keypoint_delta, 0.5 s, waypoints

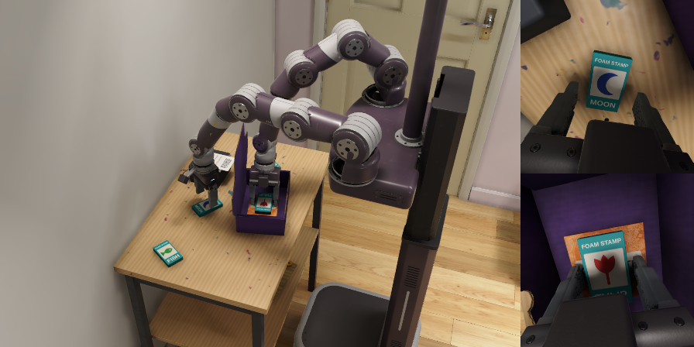R 0 1371 1468, -2 98 -21, -99 1 12, 66. L -193 1351 1471, 0 100 0, 59 0 -81, 73. Base. Camera 1403, -1 65 76, 100 1 0

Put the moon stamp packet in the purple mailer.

R500500500 L501519500496501505503501496 B500500500
